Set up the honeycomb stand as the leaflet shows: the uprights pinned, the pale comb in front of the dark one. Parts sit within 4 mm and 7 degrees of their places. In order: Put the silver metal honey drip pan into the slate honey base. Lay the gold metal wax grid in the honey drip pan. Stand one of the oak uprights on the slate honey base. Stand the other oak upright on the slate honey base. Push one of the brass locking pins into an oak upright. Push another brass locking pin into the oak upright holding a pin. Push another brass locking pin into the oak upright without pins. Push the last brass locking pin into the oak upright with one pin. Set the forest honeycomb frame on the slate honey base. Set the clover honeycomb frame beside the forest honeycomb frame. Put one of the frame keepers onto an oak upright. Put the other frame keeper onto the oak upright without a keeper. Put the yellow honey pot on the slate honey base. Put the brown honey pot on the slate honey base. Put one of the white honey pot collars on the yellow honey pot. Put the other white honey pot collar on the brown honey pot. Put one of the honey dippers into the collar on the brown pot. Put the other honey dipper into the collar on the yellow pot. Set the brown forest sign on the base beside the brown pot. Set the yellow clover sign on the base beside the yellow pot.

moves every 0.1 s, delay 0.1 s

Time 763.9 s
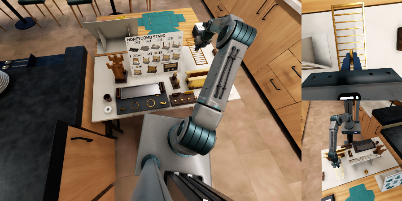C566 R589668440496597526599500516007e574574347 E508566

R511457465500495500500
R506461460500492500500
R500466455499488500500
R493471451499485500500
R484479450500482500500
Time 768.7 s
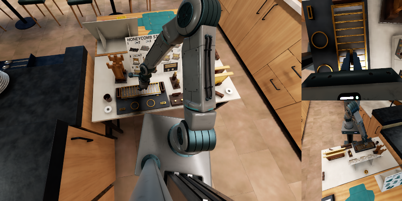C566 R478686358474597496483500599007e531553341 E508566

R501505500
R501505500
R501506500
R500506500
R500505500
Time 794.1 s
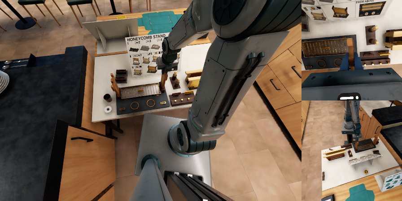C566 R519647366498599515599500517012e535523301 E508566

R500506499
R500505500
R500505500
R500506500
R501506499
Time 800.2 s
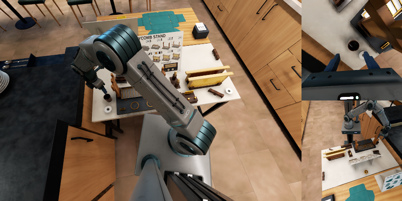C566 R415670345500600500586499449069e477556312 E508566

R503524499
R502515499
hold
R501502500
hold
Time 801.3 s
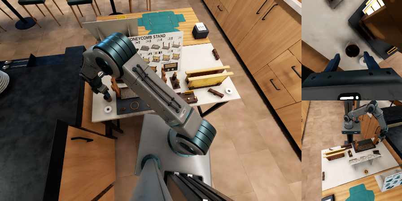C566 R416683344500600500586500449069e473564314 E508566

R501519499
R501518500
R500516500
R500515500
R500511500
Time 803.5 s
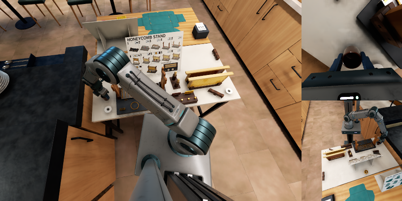C566 R411696348500600501586500449050e467576317 E508566

R493499504
hold
R499500501500500500515
hold
hold
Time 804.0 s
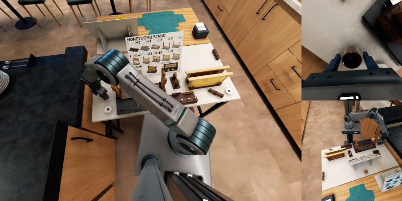C566 R408696349500600501586500449065e466579317 E508566

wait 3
R500490500
R501479499e507485500
R502468496
R504464492
R509460482
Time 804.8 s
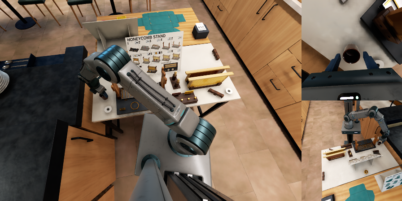C566 R408689349500600501586500449065e468574317 E508566

R517460472
R524461466
R529464465500500500469
R535468467499501500500
R541471469498501501500
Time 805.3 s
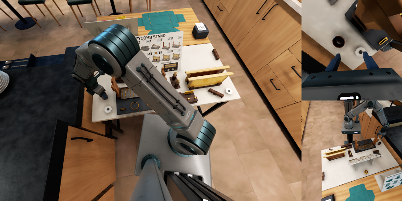C566 R418669335499600501586501450054e478551307 E508566

R546476473495503502500
R549479477493505503500
R552483482490508505500
R553486486488509507500
R555490490487511509500
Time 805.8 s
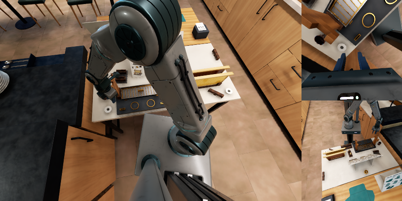C566 R442656322494599492582501443034e499533301 E508566

R555492493487511510500
R555494497488511511500
R555496500488511511500
R555498502488511512500
R555500503489511512500
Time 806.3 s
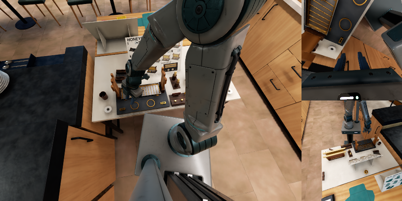C566 R470652319473593474570501428034e525525303 E508566

R554501505489511512500
R554502506490511513500
R554503508491511513500
R554504509491511513500e548515519
R553506510492511514500
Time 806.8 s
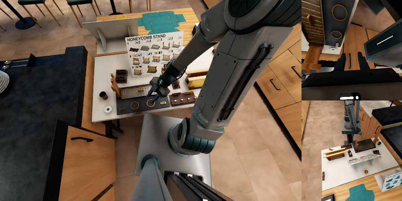C566 R499653322446578467553501415034e547527309 E508566

R553507511493511514500
R553508511493511514500
R552509512494511515500
R552511513494511515500
R552512513495510515500
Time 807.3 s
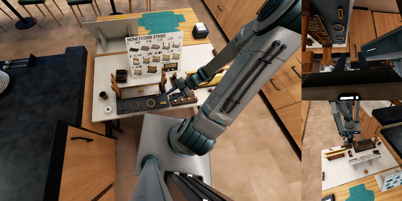C566 R526656327422556472534501406034e574539319 E508566

R552513513496509513500
R552515514497509512500
R552517514498507509500
R551520513499505507500
R550522512
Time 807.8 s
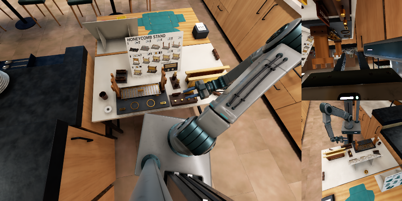C566 R554663335408534483518500402034e598559322 E508566

R550524512
R549526512500500500500
R546527512
R538526510
R529523508
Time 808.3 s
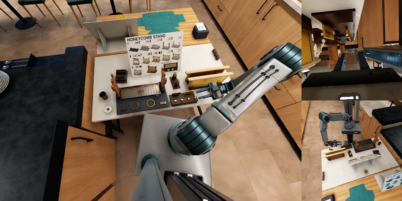C566 R580676341406530484516500401034e609579323 E508566

R518517506
R509511504
R502506501
hold
hold
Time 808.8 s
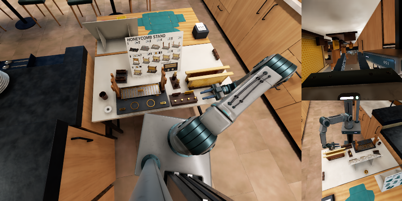C566 R589684343406531484517500401034e613589324 E508566

hold
R495504501
R489508501
R484510500
R483508498
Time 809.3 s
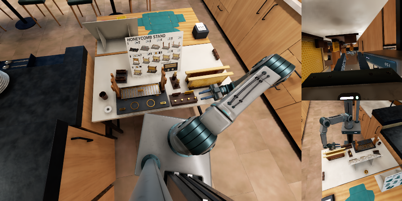C566 R587686344406531484517500401034e613590325 E508566

R484506497
R486504498
R489503498
R493503499
hold
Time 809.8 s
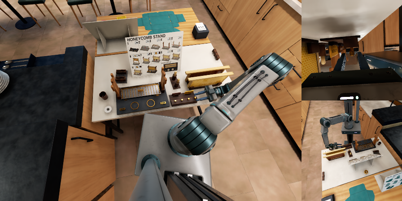C566 R579689342406531484516500401034e611590326 E508566

R499500500
R500499500500500500473
hold
R500500500
hold
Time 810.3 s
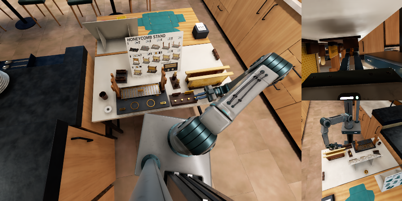C566 R578689342406531484516500401013e611590326 E508566

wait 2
R500493500
R500486500
R500481500
R499479499500499500500
R496477498500497499500
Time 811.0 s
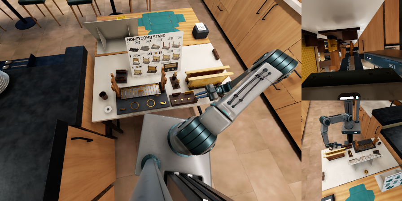C566 R578685342406531484516500401012e610586326 E508566

R492475497500493497500
R488475495502485493500
R486478493503478489500
R486483493505474488500
R488487495506472488500
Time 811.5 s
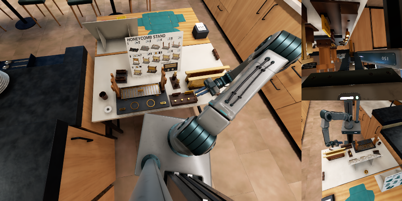C566 R574672340414540468536500407012e600570328 E508566

R490490497507472489500
R490492499508472489500
R490494500510472490500
R490495503511472491500
R489497505511472492500
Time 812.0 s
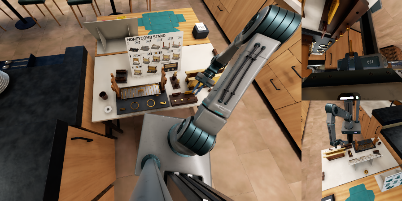C566 R568667339453564439580500440012e581556332 E508566

R488499507512472494500e471481498
R488501509513473495500e474483496
R489502510514473496500
R488503511514473497500
R488503512514472499500
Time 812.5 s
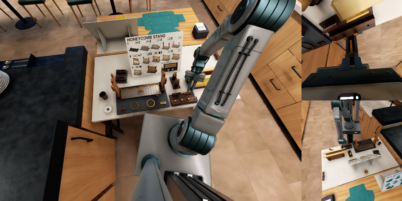C566 R562667343488579440598500481012e565546331 E508566

R488504513513472501500
R487504513513472502500
R486504514514473503500
R485504514514473504500
R485504514513473506500
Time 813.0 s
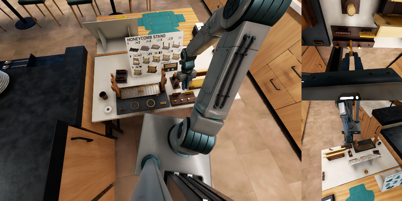C566 R556669349512592462595500531012e555540327 E508566

R485505514512473507500
R485505514511473508500
R485506514510472510500
R485506515509472511500
R485508514509473512500
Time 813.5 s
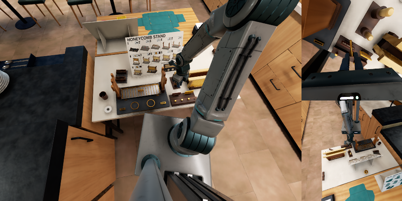C566 R548672357511599489568501573012e554537324 E508566

R485509514508473512500
R486509513506473513500
R487510513504473513500
R489512513503473514500
R489515513502473514500
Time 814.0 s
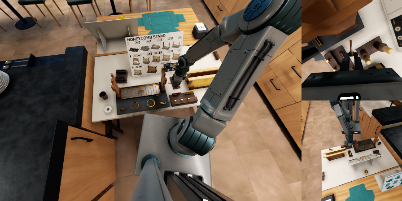C566 R540677364491600501524501597012e568542326 E508566

R490518514501475514500
R492523515500480511500
R494526514500487507500
R497522509500494503500
R499515504
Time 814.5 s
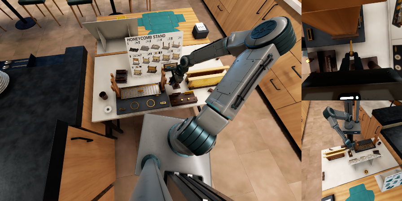C566 R535689371470595494483501599012e589564332 E508566

R500507501
R500502500500500500500
hold
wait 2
R500500499
R498500499
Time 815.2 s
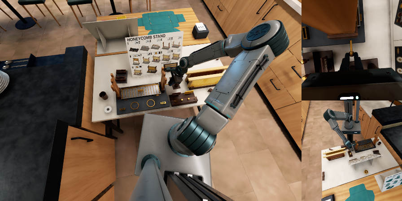C566 R535691372470595494483501599012e590567335 E508566

R497499499
R495499499e499500501
R494500499e498500501
R494500498e497500502
R494500499
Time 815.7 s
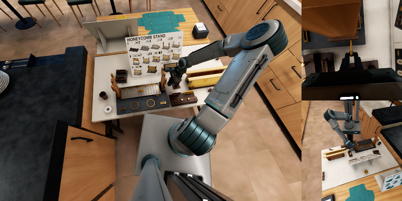C566 R533691372470595494483501599012e589567335 E508566

R494500499
R494500499
R494499499
R494499499
R494500499
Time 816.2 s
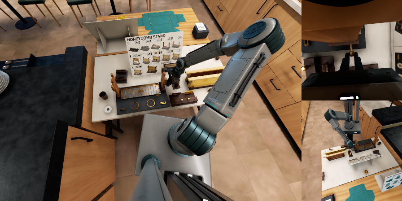C566 R530691371470595494483501599012e587567337 E508566

R494500499
R495500499
R495500499
R494500499
R494500499
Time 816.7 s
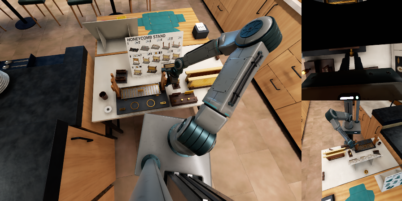C566 R527691371470595494483501599012e585566338 E508566

R494499499
R495499499
hold
R498500499
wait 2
R500500500500500500500
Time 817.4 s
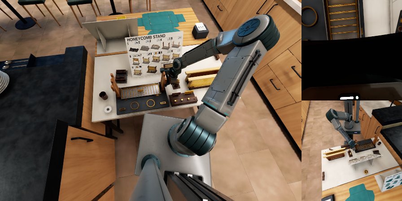C566 R525691370471595494483501599012e583566339 E508566

hold
hold
hold
R499500500500500500513
hold
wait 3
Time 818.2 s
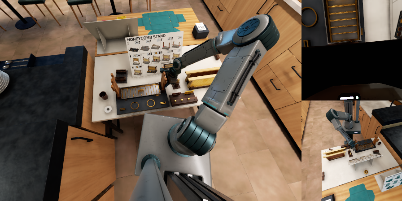C566 R525691370471595494483501599025e582566339 E508566

R501500500
hold
hold
hold
R502491500
R505482499
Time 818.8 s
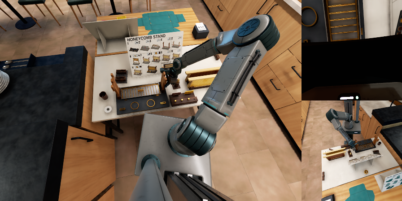C566 R525691370471595494483501599025e582566339 E508566

R514472495501500495500
R524468491502500489500
R531468488503500481500
R535471484504499475508
R536473482505499471500
